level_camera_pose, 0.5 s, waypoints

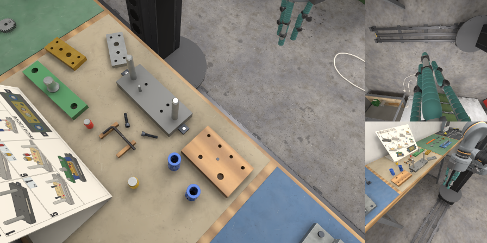R 318 580 515, 15 98 -14, -98 16 7, 31. Base. Camera 1564, 4 92 39, 100 -5 0
R579645379515598486402516507031 B500500500

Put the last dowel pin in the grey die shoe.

R579677379
